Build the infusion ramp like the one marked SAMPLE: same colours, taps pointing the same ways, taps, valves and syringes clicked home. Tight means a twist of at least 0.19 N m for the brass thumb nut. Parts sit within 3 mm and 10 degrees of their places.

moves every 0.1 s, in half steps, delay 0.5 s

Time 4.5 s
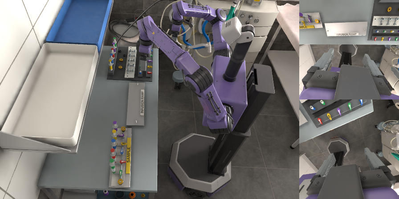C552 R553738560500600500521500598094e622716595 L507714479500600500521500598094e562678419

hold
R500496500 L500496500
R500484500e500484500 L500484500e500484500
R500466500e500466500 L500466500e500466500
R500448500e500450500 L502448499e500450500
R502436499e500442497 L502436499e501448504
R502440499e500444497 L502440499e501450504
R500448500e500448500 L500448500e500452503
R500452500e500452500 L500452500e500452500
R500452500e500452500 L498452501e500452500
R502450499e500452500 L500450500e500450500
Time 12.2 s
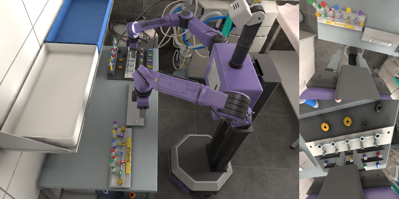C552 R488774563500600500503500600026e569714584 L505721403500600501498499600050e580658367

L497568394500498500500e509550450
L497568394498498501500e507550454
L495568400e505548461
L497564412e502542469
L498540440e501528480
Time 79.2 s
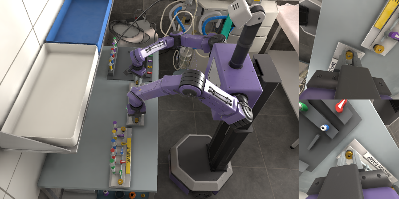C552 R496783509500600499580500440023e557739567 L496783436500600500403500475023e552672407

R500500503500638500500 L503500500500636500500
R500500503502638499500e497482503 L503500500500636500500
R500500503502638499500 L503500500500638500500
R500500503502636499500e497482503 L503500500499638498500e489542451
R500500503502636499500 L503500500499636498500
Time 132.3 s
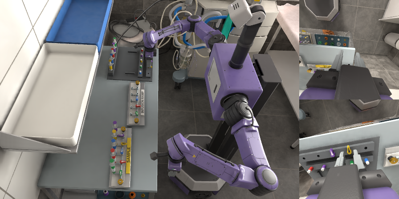C552 R513780548500600499497499400028e585726591 L538754352500600500488500401039e616719328

hold
R500500500500500500483
hold
hold
hold
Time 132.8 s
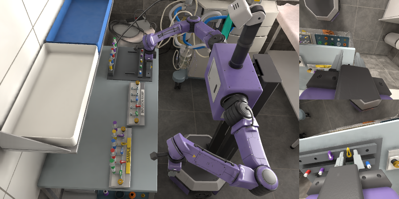C552 R513785548500600500497500400028e585727591 L538754352500600500488500401039e616719328

R500498500e503506500
R500482500e504502502
R499464496e501498502
R496442480
R487432458
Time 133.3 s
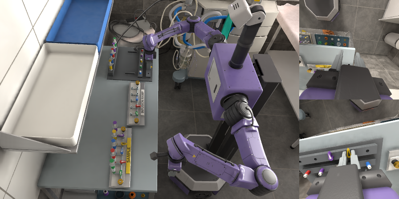C552 R513785548500600500497500400014e585727591 L538754352500600500488500401039e616719328

R478448423500498500500
R470474399
R465494382500496500500e412522445
R464498377e412524436
R466500376e414520429
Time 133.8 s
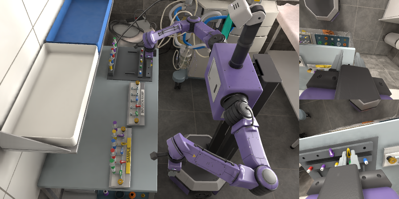C552 R513778546500600500497500400014e584727591 L538753353500600500488500401039e616719328

R467500377e420514424
R465500379500498500500e423508418
R465500379498496501500e428506412
R465500379e433504405
R468504385e444502408
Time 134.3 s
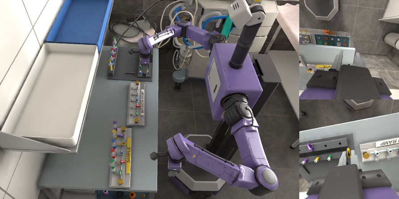C552 R506773522500600500499500400014e568729581 L538754353500600500488500401039e616719328

R475518413500498503500e462510427
R485530447e482516455
R493530477e496518480
Re499510493
hold
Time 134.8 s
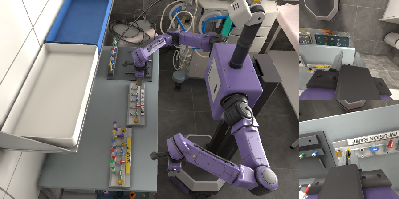C552 R499773495501600500500500400014e551731562 L538754352500600500488500401039e616719328

hold
hold
R501502502
R503504503499500498500
R503510503
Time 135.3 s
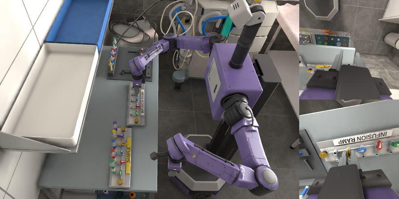C552 R496777485500600500501500400014e546733552 L538754353500600500488500401039e616719328

R501514502500500500493
R501520502500500500493
R500522500500500500493
R500518500
hold
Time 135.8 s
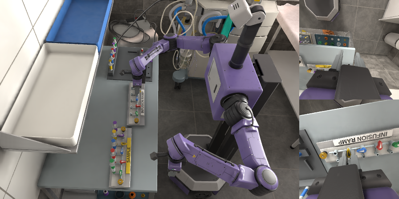C552 R496778485500600500501500400014e546734552 L538754352500600500488500401039e616719328

hold
hold
hold
hold
hold
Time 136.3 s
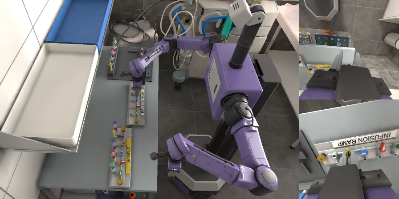C552 R496781486500600500501500400013e547735552 L538754352500600500488500401039e616719328

R501504502502490499500
R501504502502482499500
R501504502500482500500e502512496
R501506502
R501520502
R501534502
R501536502
hold
